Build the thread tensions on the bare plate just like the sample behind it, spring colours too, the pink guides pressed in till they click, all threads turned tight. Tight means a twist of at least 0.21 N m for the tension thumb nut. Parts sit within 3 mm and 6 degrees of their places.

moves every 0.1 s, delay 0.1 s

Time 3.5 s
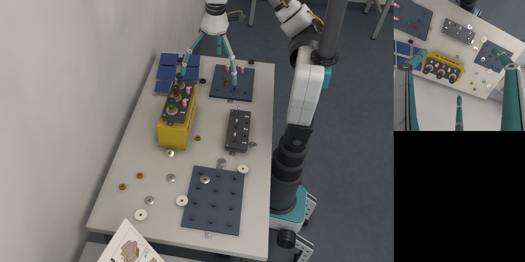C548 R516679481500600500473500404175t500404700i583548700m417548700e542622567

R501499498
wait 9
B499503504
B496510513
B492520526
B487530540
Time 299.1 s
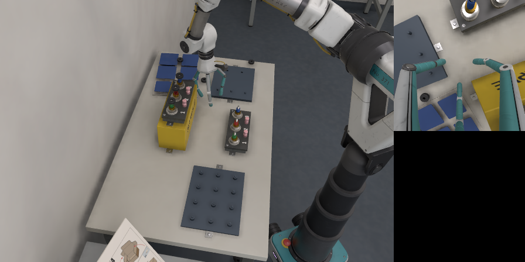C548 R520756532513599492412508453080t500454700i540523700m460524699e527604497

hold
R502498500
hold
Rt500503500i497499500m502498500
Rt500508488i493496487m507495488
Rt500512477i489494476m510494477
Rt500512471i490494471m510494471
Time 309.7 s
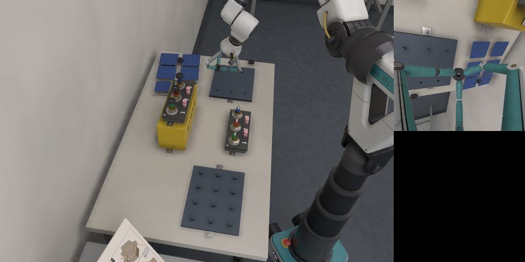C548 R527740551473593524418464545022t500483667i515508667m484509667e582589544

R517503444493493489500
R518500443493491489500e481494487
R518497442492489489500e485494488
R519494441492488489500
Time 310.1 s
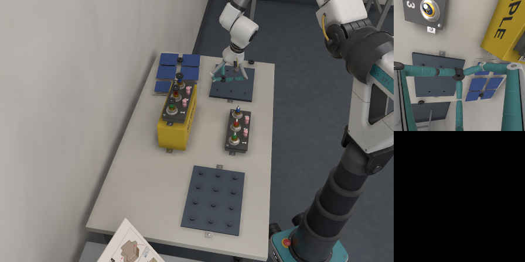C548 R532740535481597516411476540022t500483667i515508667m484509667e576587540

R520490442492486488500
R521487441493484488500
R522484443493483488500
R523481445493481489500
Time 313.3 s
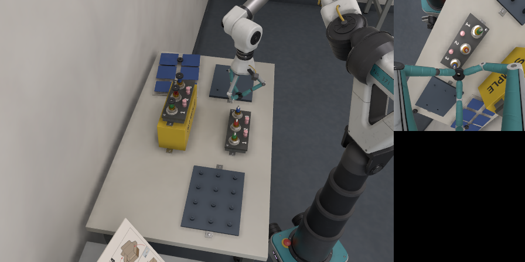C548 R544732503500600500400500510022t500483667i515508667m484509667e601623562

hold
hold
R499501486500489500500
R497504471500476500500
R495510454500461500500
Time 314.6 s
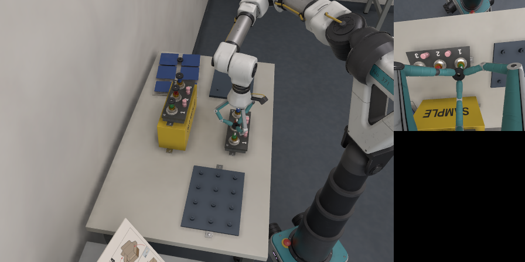C548 R540746473500600500432500426022t500483667i515508667m484509667e567647553

hold
Rt500502500i494498497m506498498
hold
R501501498t500502499
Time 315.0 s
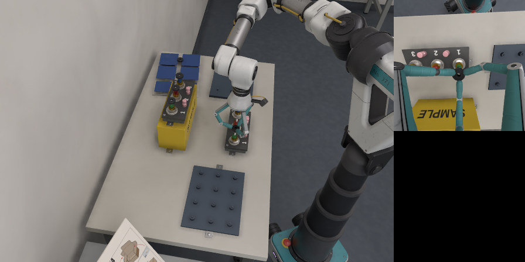C548 R540746473500600500433500426022t500483667i515508667m484509667e567647553

R501505498
R501509498
R501511498
R502509499500512500500
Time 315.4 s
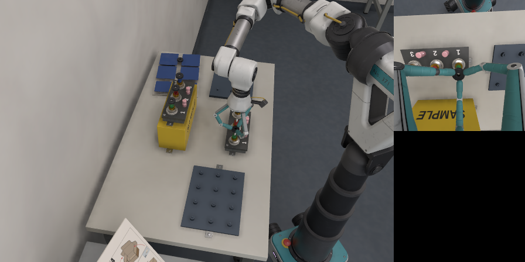C548 R540748472500600500433500426022t500483667i515508667m485510667e566648552

R502506499500534500500
R501503499500555500500
R501501500500568500500t500504499m505495497
R502501499500573500500i499498499m504494496
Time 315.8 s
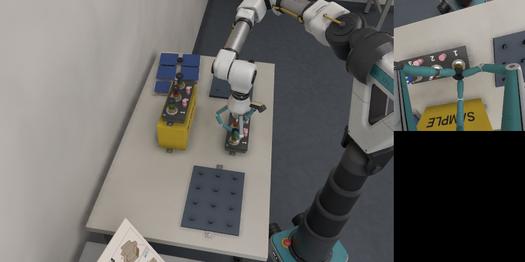C548 R540750473500600500411500455018t500484666i510507664m486511667e566649552

R502501499500575500500t500505499i498498499m506492496
R502501499500575500500
R502501499500575500500i498499500
R501501498500575500500
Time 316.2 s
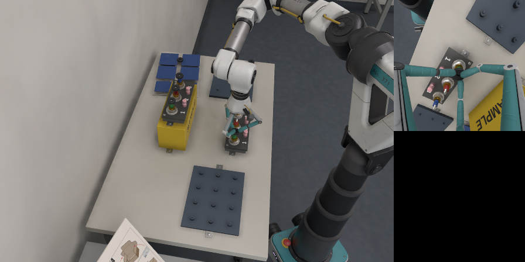C548 R540750473500600500409500542016t500484666i508505663m486512667e566649552

R501501498500576500500
R501501498500576500500
R501501498500576501500
R501501498501575501500
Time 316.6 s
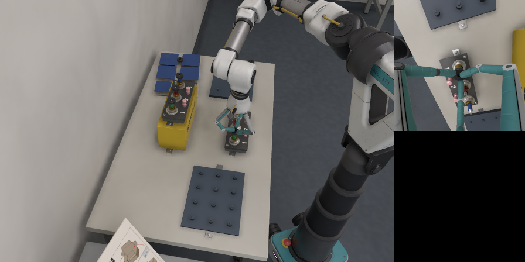C548 R540750473501600500460501592015t500485666i507504664m486512667e567649552

R501501498501575500500m506490495
R501501498500575500500e500497500
R501501498500576500500
R500500498500576500500
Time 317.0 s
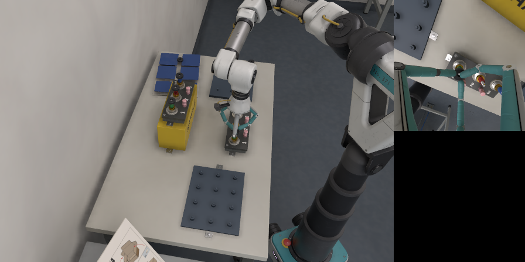C548 R540750473500600500539500592015t500485666i507504664m487513667e567649552

R500500498500576500500
R500500498501575500500
R500501499501575500500m505489495
R500501499500575500500
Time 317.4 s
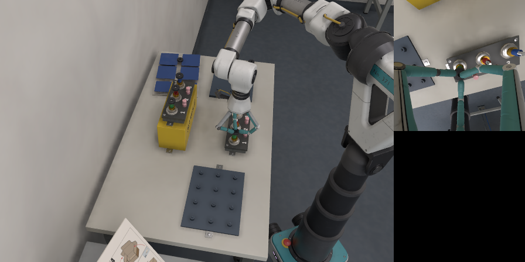C548 R540750473500600500594500534015t500486666i507504664m487512667e566649552

R500501499500575500500
R501500499500576499500
R501500499500576499500
R501501499500576499500
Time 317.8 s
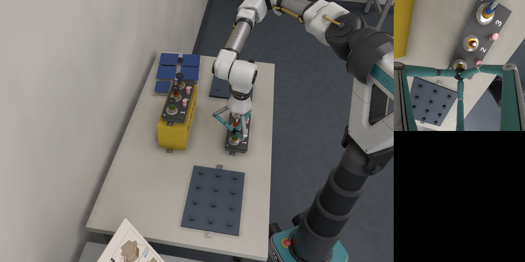C548 R540750473500600500589500455014t500485666i507504664m486511667e567649552

R501501499500575500500
R501501499500575500500
R501501499500575500500
R502501499500563499500
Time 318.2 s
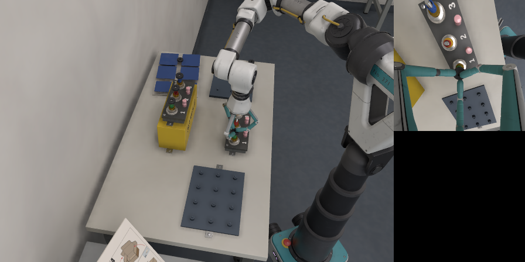C548 R540750473499600500528500404014t500485666i507504664m486510667e567649552

R502501499499542499500
hold
hold
R502501499500502500500
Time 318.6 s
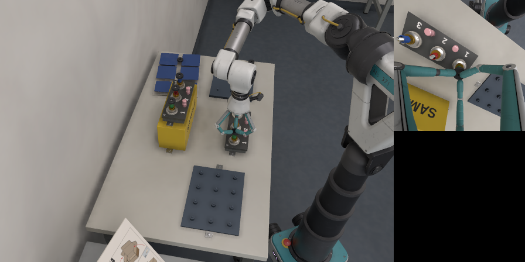C548 R540750473500600500482500402014t500485666i507504664m486510667e567649552

hold
hold
R502501499500499500500t500503500m504493497
R502501499500498500500t500501500m501498499
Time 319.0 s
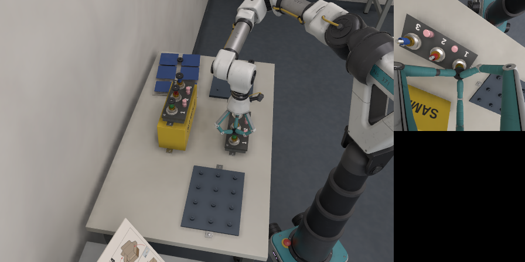C548 R540750473500600500482500402014t500485666i507504664m486510667e567650552

R502501499500496500500t500499500m499500500
R502501499500492500500t500498500i501501500m499501500
R502501499500474500500t500497500i502501500m498501500
R502501499500453500500t500497500i503502500m497502500
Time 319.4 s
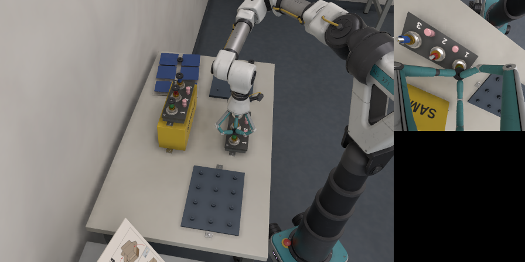C548 R540751473500600500491500400017t500483665i508505664m485511666e567650552

R501501499500436500500t500493501i507504501m495503500
R501501499500428500500t500492502i513507503m496501501e500495501
R501501499500426500500t500494502i514507505
R502501499500425500500t500500501i514507506m499499501
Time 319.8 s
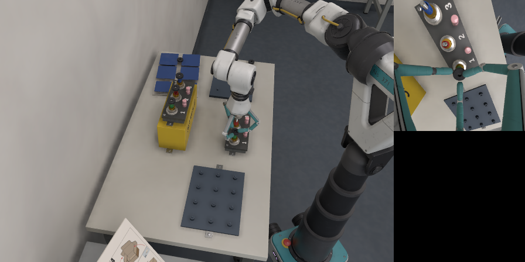C548 R540751473500600500559500419033t500474667i516510663m480512667e566649552

R502502500500425500500i512505506
R503503501500425500500i512504507
R503503502500425500500i512504507
R503503502500425500500i513504508
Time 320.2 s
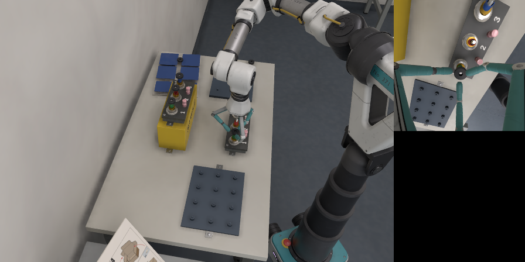C548 R540751472501600500600499499033t500476667i518512663m480512668e566650551

R502503502499425501500i514504509
R501503502499425500500i514504510
R500503503499425500500i515504510
R499504503500425500500i516504511
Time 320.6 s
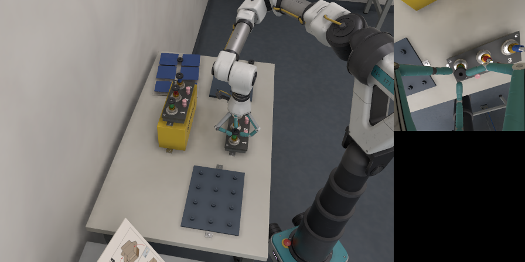C548 R541751472500600500576499565033t500476667i518512664m480512668e566649552

R499504502499424500500
R499504502499424500500i517504512
R498504502499425500500i518504512
R498504501500425499500i519504513
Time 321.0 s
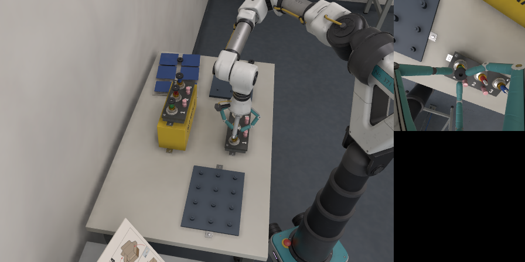C548 R541751473499600500494500600032t500476667i517511664m480512668e567649552

R498504500500425499500
R498505499500425499500i520505512
R498505499500425499500
R498505498500425499500i521505512
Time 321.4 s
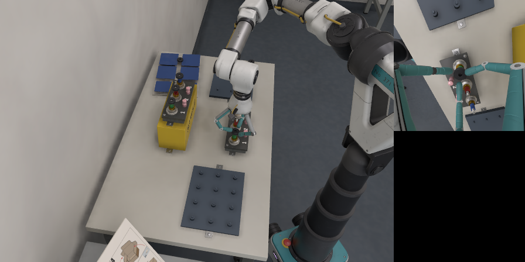C548 R541750473499600500430499571032t500476667i517510665m480512668e567648553

R498505497501424499500i521506512
R498505497501424499500i522506512
R499505496501424499500i518506510e496500498
R500500498501425499500i490498494
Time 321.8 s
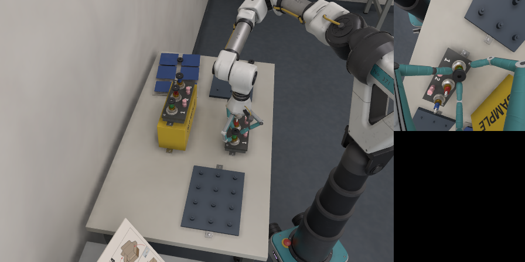C548 R540752473500600500400500496046t500476667i538516676m480512668e566649552

R502498499501425500500i484496492
R503498499501429500500i487497493
R502499499500448500500i494498497
R502499499500470500500
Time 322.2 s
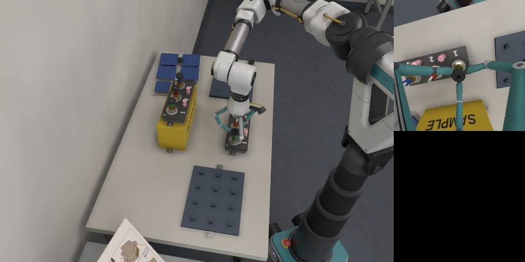C548 R540752473500600500434500425035t500476667i522512668m480512668e566649552

hold
hold
hold
hold
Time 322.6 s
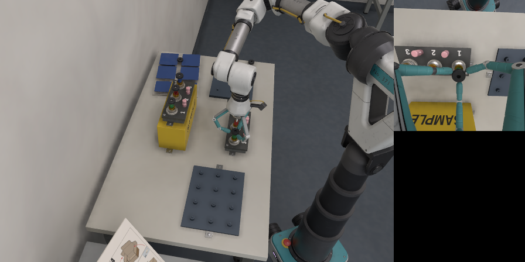C548 R540752473500600500439500421034t500477667i521512668m480512668e566649552

R501499499500501500500t500505500i495498500m504497500
R501499499500502500500
R501499499500503500500t500505500i495498500m504497500
R501498499500504500500t500499500i496497500m505498500
R501499499500504500500t500501499i499499499m501500499
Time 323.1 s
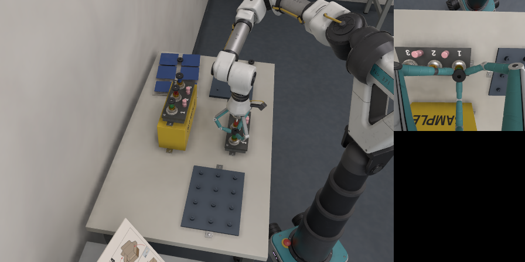C548 R540752473500600500436500423026t500479668i516509668m484509668e566649552

R501499499500508500500t500505497i495497497m505497497
R501499499500526500500t500510495i491496494m508495494
R501499499500547500500t500511494i488494493m511493493
R501498499500563500500t500509496i490496495m509494495
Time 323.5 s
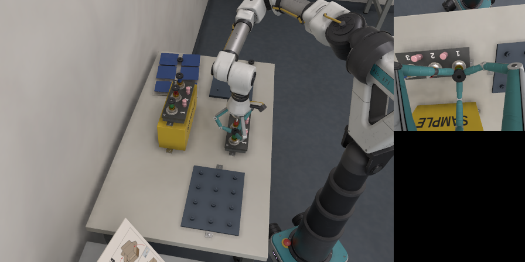C548 R540752473500600500421500439024t500481666i516508667m485509667e566649552

R501498499500571500500t500506497i492497496m507495496
R501498499500574500500t500507497i491496496m508494496
R501498499500575500500t500508496i490496495m509493495
R501498499500575500500t500509496i489495494m510493494
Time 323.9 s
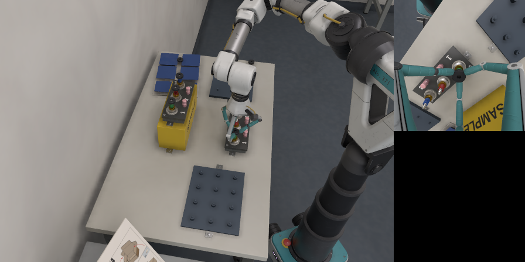C548 R540752473500600500403500523024t500481666i515508667m485509667e566649552

R501498499500575500500
R501498499500575500500
R501498498500575500500m511492494
R501498498500575500500
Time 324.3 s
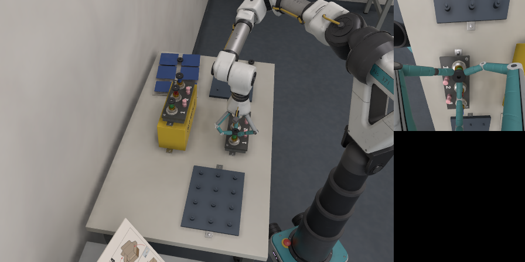C548 R540752473500600500442500581024t500481666i515509667m484509667e566649552

R501498498500575500500
R501498498500575500500
R501498498500575500500
R501498498500575500500
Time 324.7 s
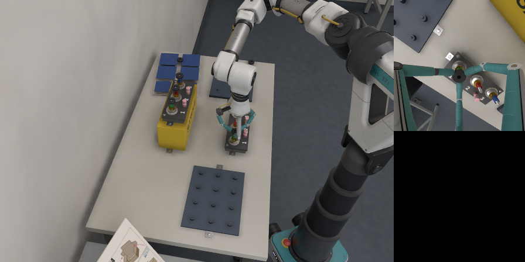C548 R540752473500600500520500598023t500482666i515509667m484509667e566650552

R501498498500575500500
R501498498500575500500e500495501
R501498498500575500500
R501498498500575500500
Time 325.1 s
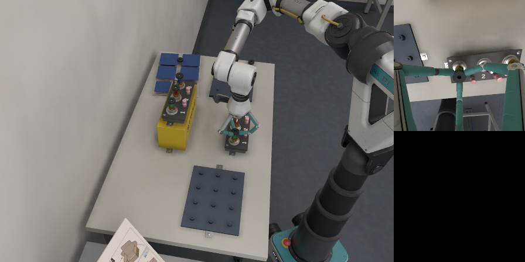C548 R540752473500600500585500552023t500482666i515509667m485510667e566649552

R501498498500575500500
R501498498500575500500
R501498498500575500500
R501498498500575500500
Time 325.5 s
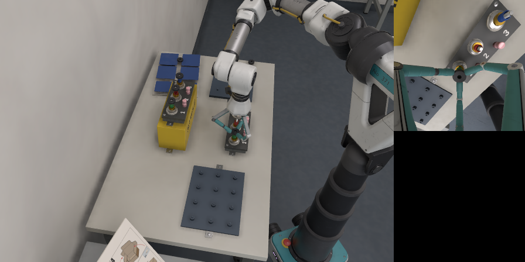C548 R540752473500600500593500464023t500482666i516509667m485509667e566649552

R500498498500575499500i488495493
R500498498500575499500
R500498498500575500500
R500498498500575500500
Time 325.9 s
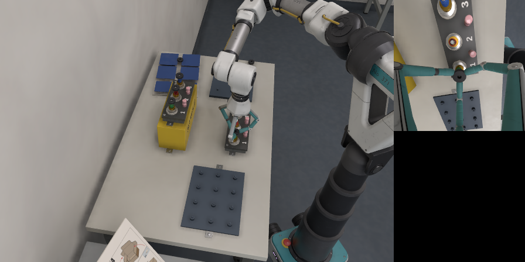C548 R540752473500600500546500411023t500482666i516509667m485509667e566650552

R500498498500571500500
R500498498500552500500
R500498498500530500500
hold
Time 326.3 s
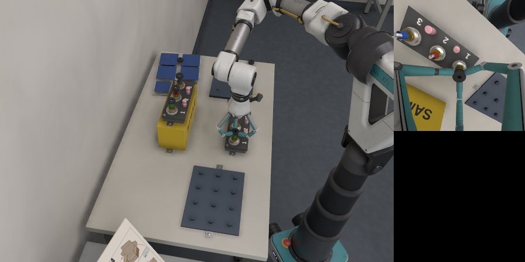C548 R540753473500600500483500401023t500481667i516508667m485509667e566650552

hold
hold
hold
R500498499500499500500t500504498i493498497m505495497
R500498499500497500500t500501500i499500500m501500500
